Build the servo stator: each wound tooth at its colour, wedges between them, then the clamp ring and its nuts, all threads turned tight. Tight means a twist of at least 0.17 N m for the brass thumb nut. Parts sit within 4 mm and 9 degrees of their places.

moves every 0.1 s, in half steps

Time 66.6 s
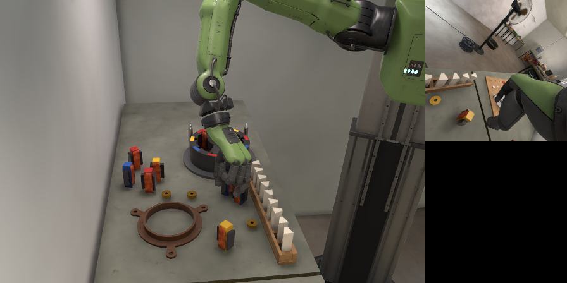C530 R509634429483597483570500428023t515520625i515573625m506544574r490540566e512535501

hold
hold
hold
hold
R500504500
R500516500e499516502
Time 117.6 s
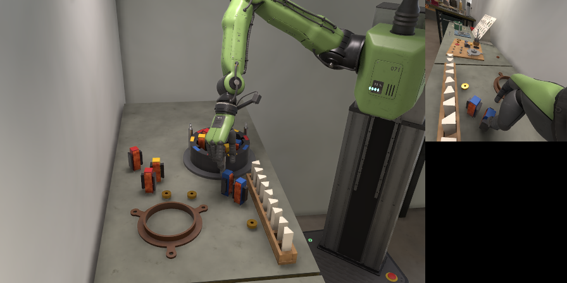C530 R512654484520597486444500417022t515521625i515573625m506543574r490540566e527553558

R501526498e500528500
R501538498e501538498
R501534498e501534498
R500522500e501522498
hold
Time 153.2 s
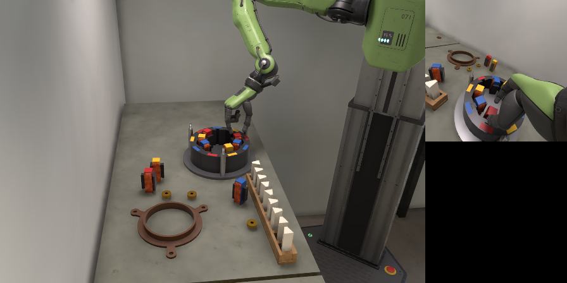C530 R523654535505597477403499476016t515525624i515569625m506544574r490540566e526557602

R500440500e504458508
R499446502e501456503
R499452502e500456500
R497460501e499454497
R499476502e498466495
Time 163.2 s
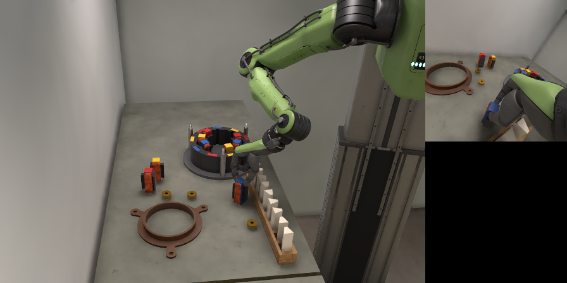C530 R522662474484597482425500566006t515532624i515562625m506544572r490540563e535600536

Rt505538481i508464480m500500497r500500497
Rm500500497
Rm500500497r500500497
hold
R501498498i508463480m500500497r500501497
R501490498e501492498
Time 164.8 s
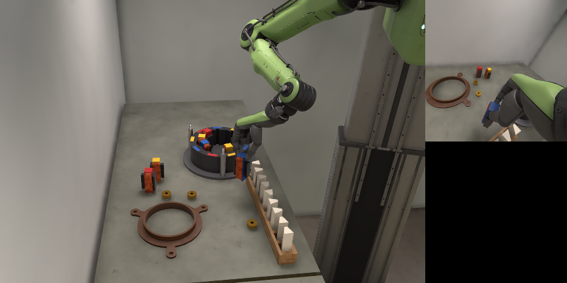C530 R522640474484597482425500566006t515532624i515562625m506545563r490543556e535579536

R502498501
hold
hold
hold
R493500489500492500500
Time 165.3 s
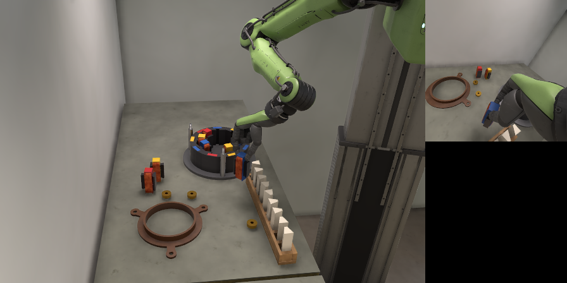C530 R522641474484597482425500566006t515532624i515562625m506545563r490543556e535579536

R484506479500482500500
R476508472498472499500
R473508469498466499500
R474508467500464500500
R475508465500464500500
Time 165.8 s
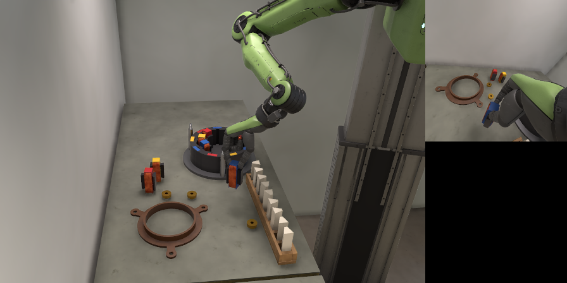C530 R516643468489597478412501548006t515532624i515562625m506545563r490543556e528573534

R476508466500464500500
R476506466498464499500
R476506466498464499500
R476506466500464500500
R478506466500464500500
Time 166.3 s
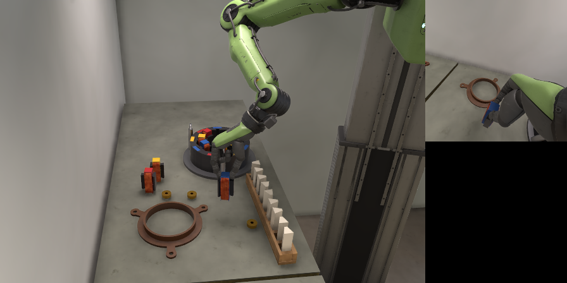C530 R510646458498597476401502516006t515532624i515562625m506545563r490543556e519565530

R478504466500466500500
R476504466500466500500
R476502466500464500500
R476500468500464500500
R476500468500464500500
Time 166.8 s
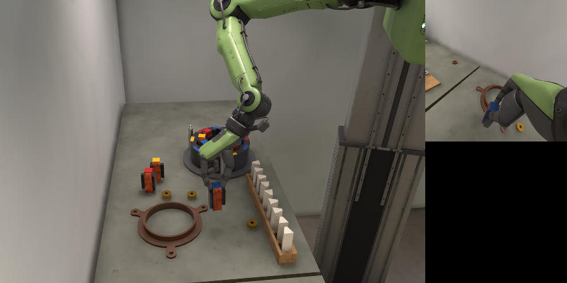C530 R504647449506597477402502483006t515532624i515562625m506545563r490543556e512556523

R476498466500464500500
R476496466498464499500
R476496468498464499500
R477494470498466499500
R477490470500466500500
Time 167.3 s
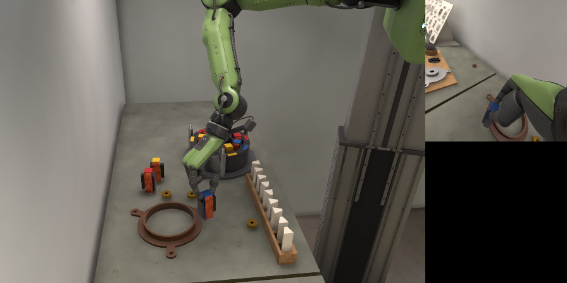C530 R497647440515597480414502449006t515532624i515562625m506545563r490543556e506548515

R478488473500464500500
R477488475498464499500
R479486477497464501500
R480482480497466501500
R482478480498466499500
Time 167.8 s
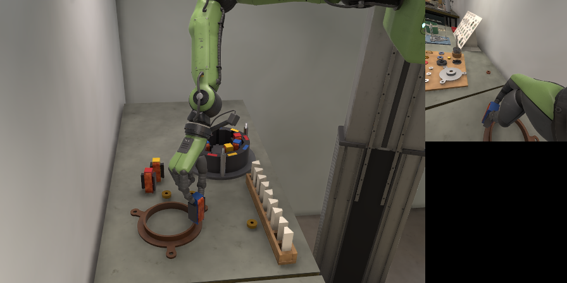C530 R491644434520597485436502423006t515532624i515562625m506545563r490543556e503542508

R481476482500464500500
R482476485499464502500
R481474487499464502500
R483470489497466501500
R483466489497466501500
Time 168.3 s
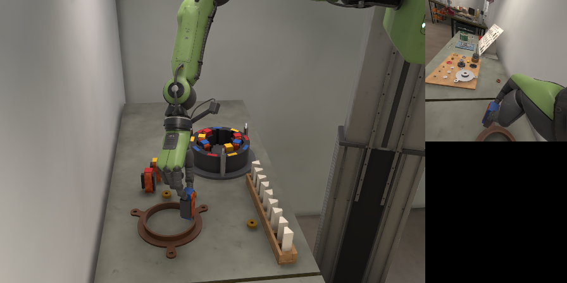C530 R486637431523597492464501407006t515532624i515562625m506545563r490543556e500536501

R484464492500464500500
R484462492500464500500
R485460494499464502500
R487458495497464501500
R488456498497466501500
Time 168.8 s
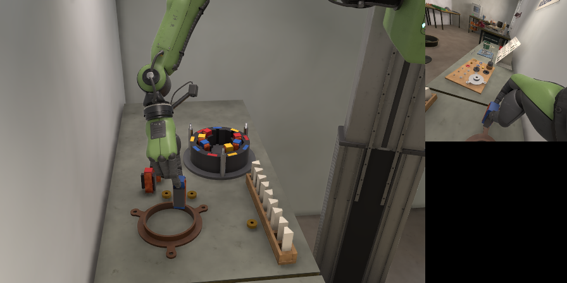C530 R482629429524597498494500400006t515532624i515562625m506545563r490543556e499530493

R492464499500474500500
R494474498500482500500
R498486499
hold
hold
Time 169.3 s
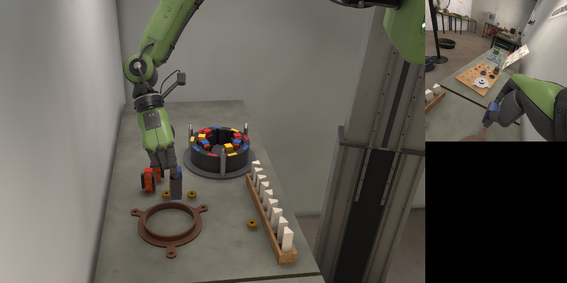C530 R480622429524597502512499401006t515532624i515562625m506545563r490543556e499527490

hold
hold
hold
R503498499
hold
hold
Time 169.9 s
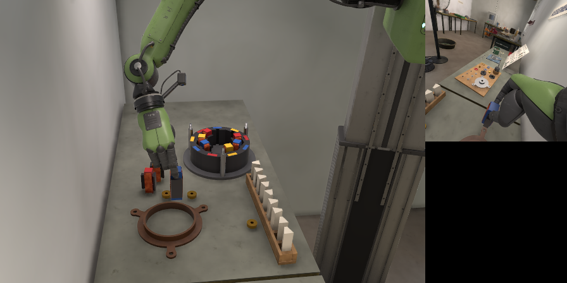C530 R480622429524597502511499401006t515532624i515562625m506545563r490543556e499527490

hold
B498500500
B492500500
R502498501 B483500499
B473500498
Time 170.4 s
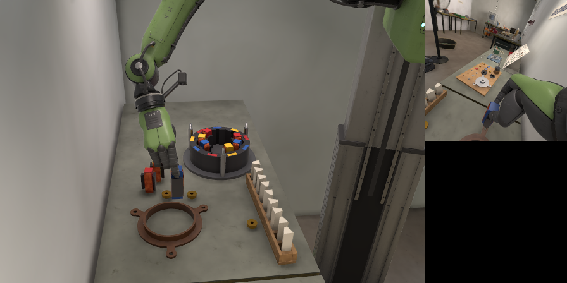C530 R480623431524597502511499401006t515532624i515562625m506545563r490543556e500527493

B464500497
B456500497
B449500497
B443500496
B438500496
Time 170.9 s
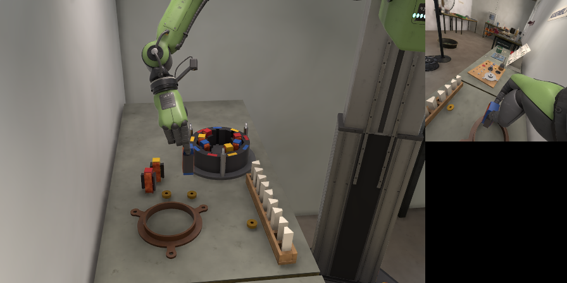C530 R486622457524597501510499401006t515532624i515562625m506545563r490543556e506527518

B435500496
B432500495
B430501495
B429501495
B431500497
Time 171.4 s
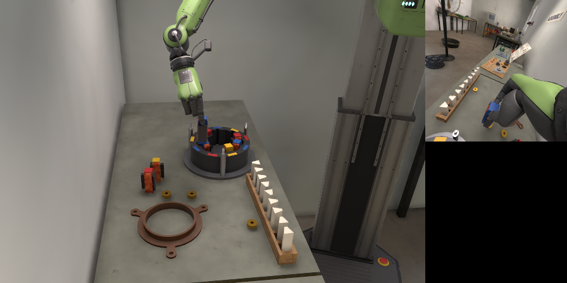C530 R494622496524597501508499400006t515532624i515562625m506545563r490543556e516527556

B433500497
B437500496
B441500496
B447500497
B454500496
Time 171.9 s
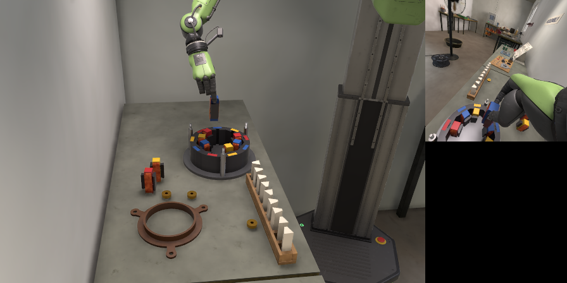C530 R502622527524597500507499400006t515532624i515562625m506545563r490543556e525527589

B461500497
B469500498
B478500499
B488500499
hold
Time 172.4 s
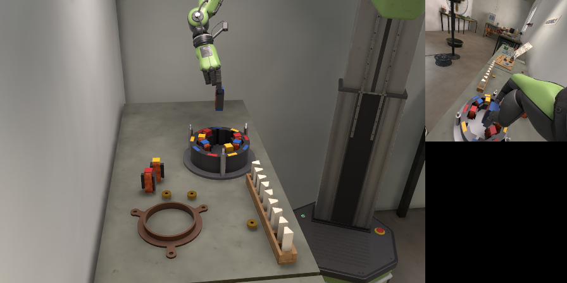C530 R507622546524597500506498400006t515532624i515562625m506545563r490543556e529527605

hold
R497498501501502496500 B500500500
R497494509502502494500
R500494511501502496500
R502494505
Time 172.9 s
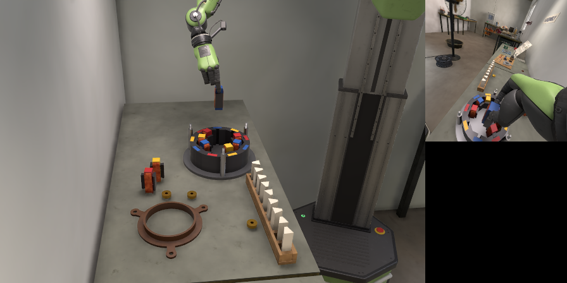C530 R506622546527596501505499400006t515532624i515562625m506545563r490543556e529528605

hold
hold
hold
R500498500
Rt504537482i508462479
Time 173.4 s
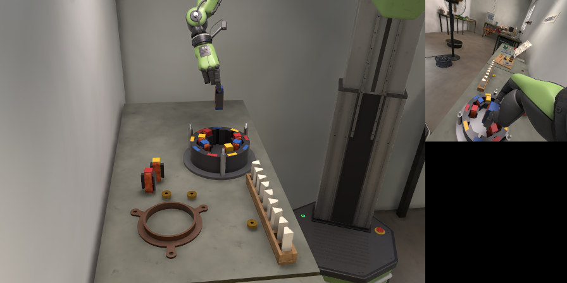C530 R506622546527596501505500400006t515532624i515562625m506545563r490543556e529527605

hold
hold
hold
R500502500e500508500
R500514500e500520500
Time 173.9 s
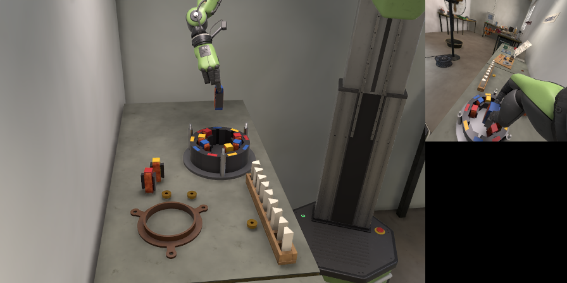C530 R506622546527596501505500400006t514532624i515562625m506545563r490543556e529528605

R500530500e500534500
R501544498e500542500
R501554498e499548502
R499550497e499546502
R498546499e499546502
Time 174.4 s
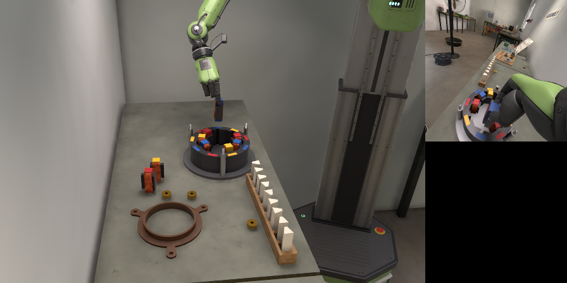C530 R507633547526597501505500400006t513532624i515562625m506545563r490543556e529539606

R499544497e500544500
R501540498e500544500
R499528497t507537482e501538498
R499512497e501522498
hold
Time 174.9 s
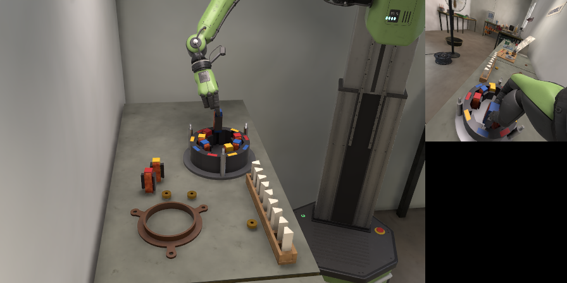C530 R506643546527596501505499400006t514532624i515562625m506545563r490543556e529549605

R502496501500500500500
hold
hold
hold
hold
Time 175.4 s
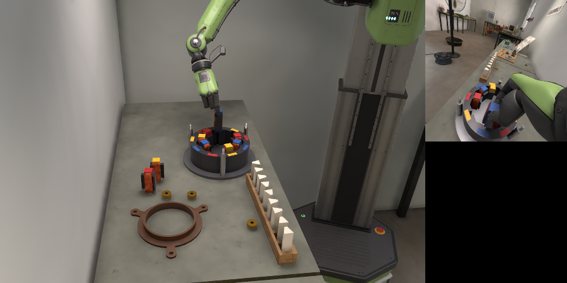C530 R506643546527596501505499400006t514532624i515562625m506545563r490543556e529549605

R502500501
R502502501
R500504500
R501504498
R501504498e500508500
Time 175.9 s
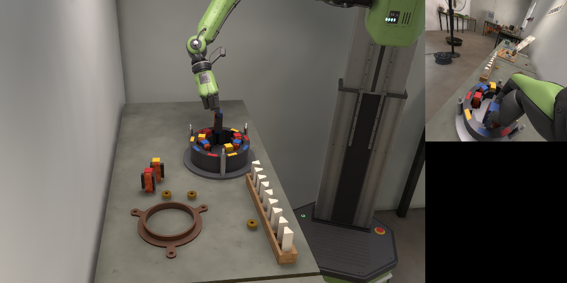C530 R506644547527596501505499400006t514532624i515562625m506545563r490543556e529550605

R501506498e500510500
R500506500e500514500
R500506500e500510500
R500506500e500512500
R500508500e500512500
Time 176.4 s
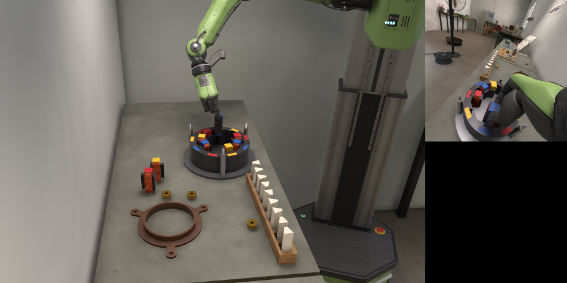C530 R506647547527596501505499400006t514532624i515562625m506545563r490543556e529552605

R500508500e500510500
R503506499e500510500
R503504499e500510500
R500504500e500508500
R499506502e500508500
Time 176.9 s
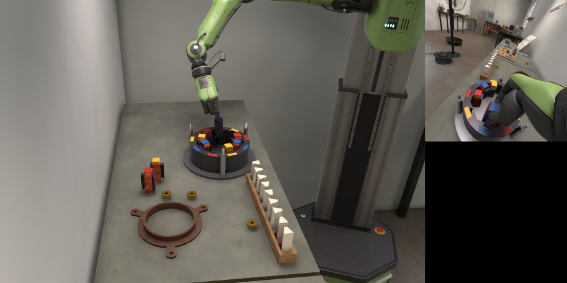C530 R506648546527596501505499400006t514532624i515562625m506545563r490543556e529554605

Re499506502
R501506503
hold
R502498501t507537481i508463479
hold
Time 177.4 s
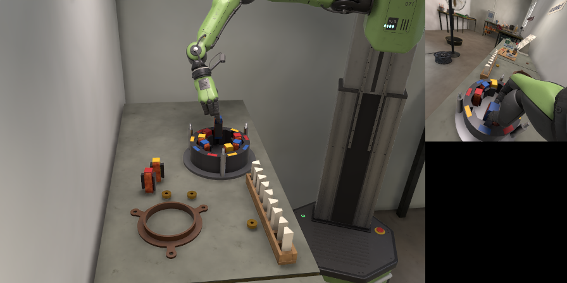C530 R506649546527596501505499400006t515532624i515562625m506545563r490543556e529555605

hold
hold
R500502500e501506498
R500514500e501518498
R500530500e500532500
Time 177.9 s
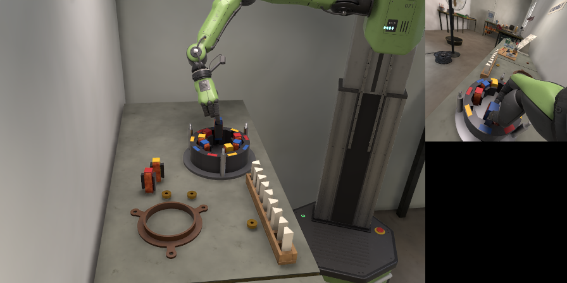C530 R507651546527596501505499400006t515532624i515562625m506545563r490543556e529556605

R500540500e500542500
R500540500e501542498
R500530500e501532498
R499512502e501518498
hold
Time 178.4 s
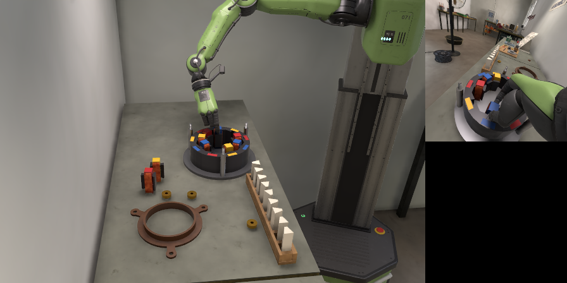C530 R506659546527596501505499400006t515532624i515562625m506545563r490543556e529565605

hold
hold
hold
R500500500t503520493i504479492
Rt500499500i500499500
Rt500499500i500501500
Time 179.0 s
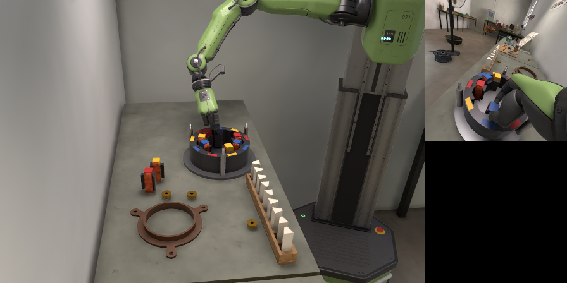C530 R506659546527596501505499400009t515531624i516564625m506545563r490543556e529565605

Rt500498500i499502500
R499500502t500497500i500503500
Rt500494500i500504500m500500502r500499502
Ri500505499m500498506r500499505
Ri500503500m500498507r500499505
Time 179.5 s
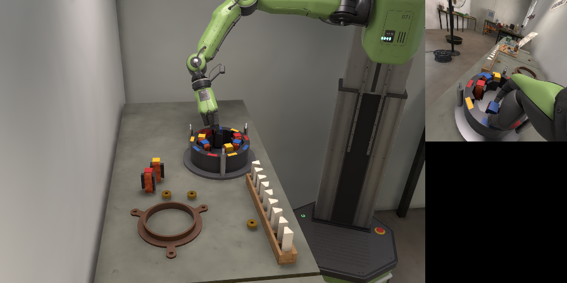C530 R506659547527596501505499400017t515525624i515570625m506544567r490542559e529565605

Rt500499500i499500500m500499508r500499505
Ri500499500r500499505
Ri500498500m500500502r500499505
Rm500500502
hold
hold
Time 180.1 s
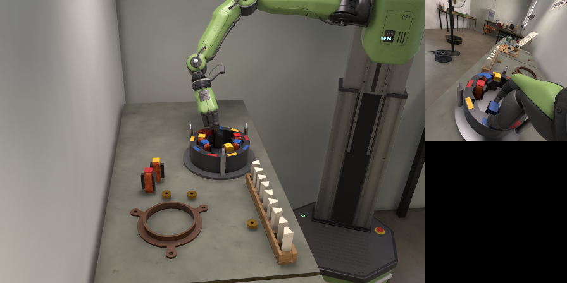C530 R506659547527596501505499400016t515524624i515569625m506543574r490540566e529565605

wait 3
R500494500
R500482500e500484500
R500464500e500468500
R502452501e500456500
R502448501e500454500
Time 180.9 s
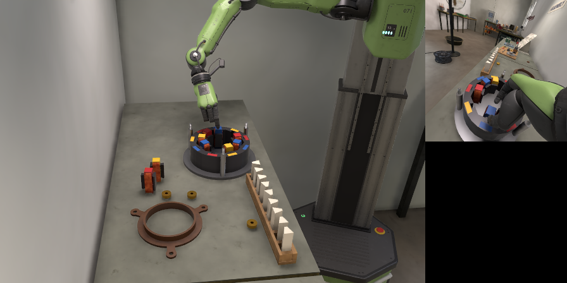C530 R506652546527596501505499400016t515524624i515569625m506543574r490540566e529559605

R502454501e500456500
R502466501e500464500
R502484501
hold
hold
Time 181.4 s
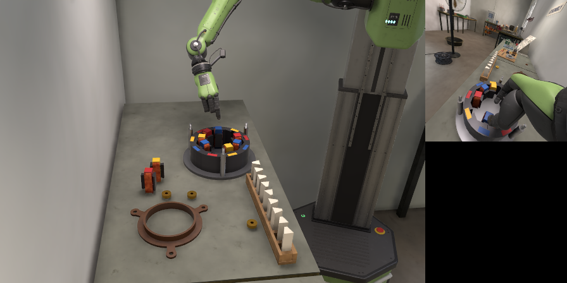C530 R506645547527596501505499400016t515524624i515569625m506543574r490540566e529551605

hold
hold
B500500501
B500500508
B500500520
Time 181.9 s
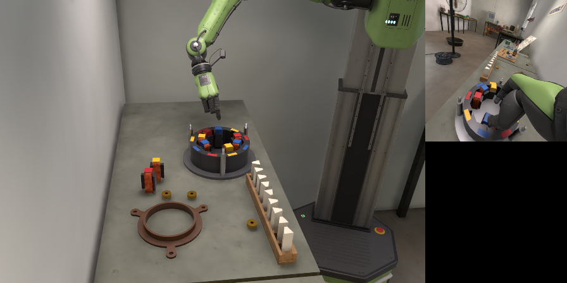C530 R507645545527596501506499400016t515524624i515569625m506543574r490540566e529551604

B500500528
R503500497 B500500522
R503500499 B502500509
B508500500
B516500498
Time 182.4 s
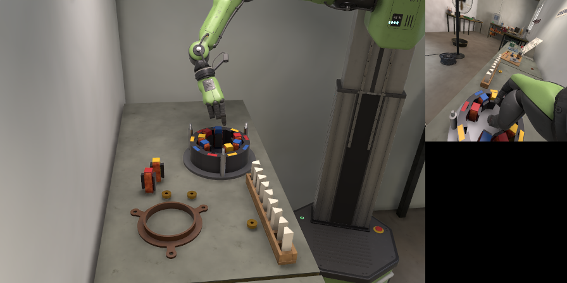C530 R510645535527596502512499401016t515524624i515569625m506543574r490540566e529551595

B525500498
B534500499
B542500500
B549500500
B555500500
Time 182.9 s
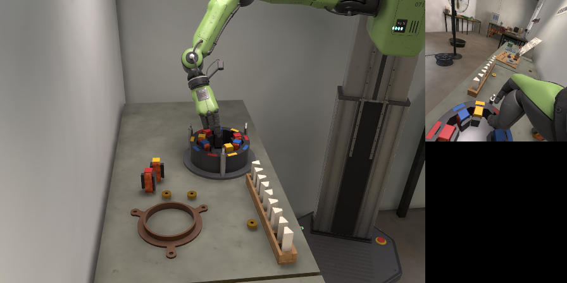C530 R505645517527596502511499401016t515524624i515569625m506543574r490540566e524552577

B560500500
B564500500
B567500500
B569500499
B571500499
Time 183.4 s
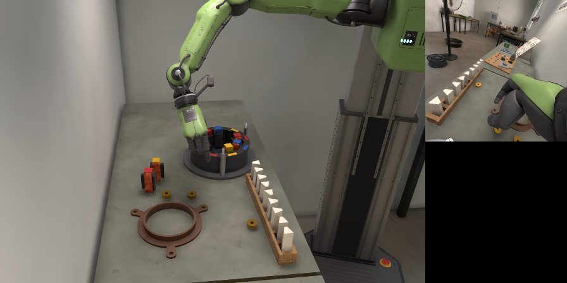C530 R496645480527596502511499401016t515524624i515569625m506543574r490540566e516551544

B571500499
B570500500
B568500500
B565500500
B560500500
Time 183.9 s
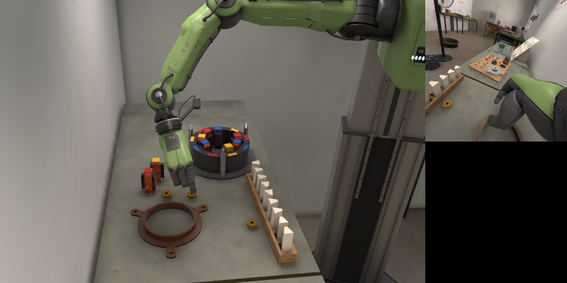C530 R489646447527596503511499401016t515524624i515569625m506543574r490540566e508551508

B555500500
B549500500
B542500499
B534500500
B527500500
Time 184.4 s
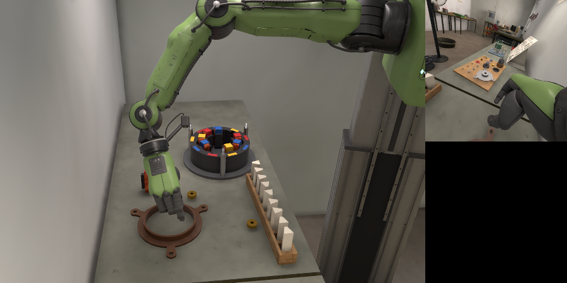C530 R483646422527596503511500401016t515524624i515569625m506543574r490540566e502551483

B518500500
B509500500
B502500496
B500500487
B500500474
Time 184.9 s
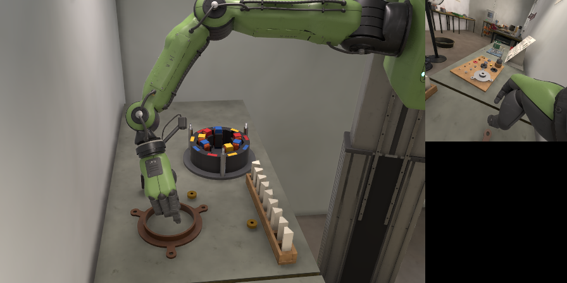C530 R480645422527596502509499400016t515524624i515569625m506543574r490540566e501551480

R499500502 B500500461
R497500501 B500500449
B500500439
R500498504 B500500432
B500500427
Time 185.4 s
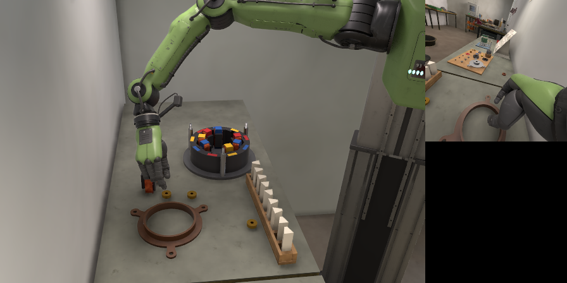C530 R471645456527596496487499401016t515524624i515569625m506543574r490540566e503552506

B500500423
R500500500 B500500422
B500500424
B500500428
B500500434
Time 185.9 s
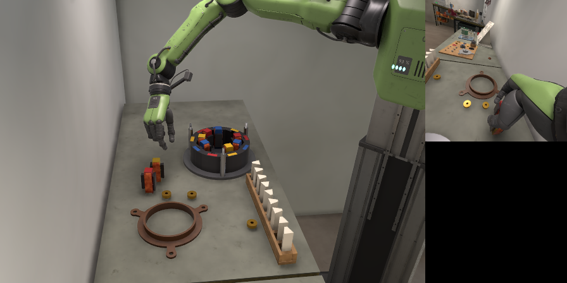C530 R470646502524596489460499408016t515524624i515569625m506543574r490540566e515552541

B500500442
R501498496 B500500452
B500500463
B500500476
R500500496 B500500489
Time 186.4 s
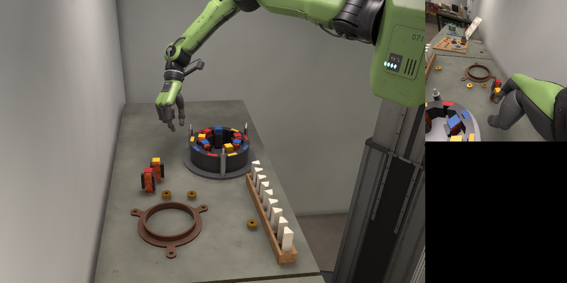C530 R474645525523596485447499415016t515524624i515569625m506543574r490540566e526552559

R500500494
hold
hold
hold
hold
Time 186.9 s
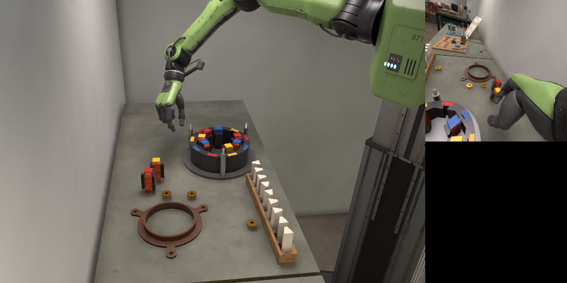C530 R474645524523596485448499415016t515524624i515569625m506543574r490540566e526551560

R495500492500508500500t500496500i500504500
R486502480503518499500
R479502469503528497500
R477502464503534499500
R477502464503536499500
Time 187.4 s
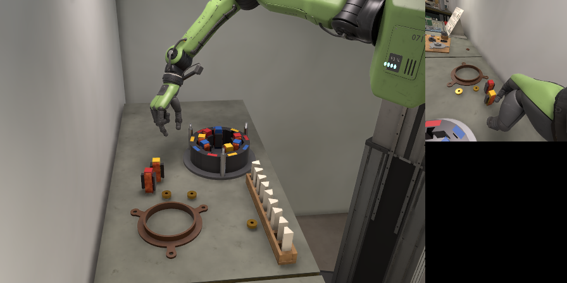C530 R470646517520596483430502428022t515521624i515573625m506543574r490540566e525550559

R478500466503536499500
R478500466503536499500
R480500467504536501500
R483498466504536501500
R485498467502536501500
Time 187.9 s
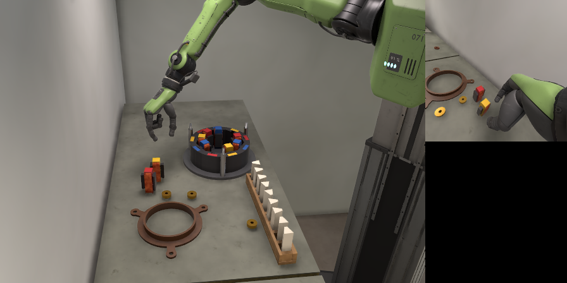C530 R464646508514597480410504456022t515521624i515573625m506543574r490540566e522546554

R486498469501536503500
R487498472501536503500
R487498472500536504500
R490500471499534504500
R494502476499526504500
